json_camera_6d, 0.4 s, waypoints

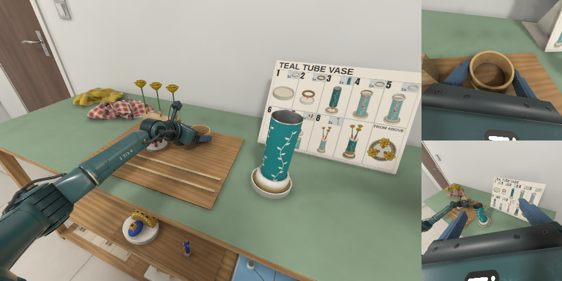R 378 -110 91, -26 -28 92, 96 -20 21, 110. L -42 -27 729, 60 3 80, 73 39 -56, 84. Base. Head 14 34. Camera 417, 0 -83 -56
{"right": {"position": [0.378, -0.110, 0.091], "rotation": [-0.125, -0.939, -0.320, 0.957, -0.199, 0.210], "gripper": 0.110}, "left": {"position": [-0.042, -0.027, 0.729], "rotation": [0.326, -0.920, -0.218, 0.727, 0.391, -0.564], "gripper": 0.084}, "base": [0.000, 0.000, 0.000], "head": [0.251, 0.600]}

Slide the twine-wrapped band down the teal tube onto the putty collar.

{"right": {"position": [0.377, -0.110, 0.091], "rotation": [-0.125, -0.939, -0.320, 0.957, -0.199, 0.210], "gripper": 0.110}, "left": {"position": [-0.042, -0.027, 0.729], "rotation": [0.326, -0.920, -0.218, 0.727, 0.391, -0.564], "gripper": 0.074}, "base": [0.000, 0.000, 0.000], "head": [0.250, 0.600]}
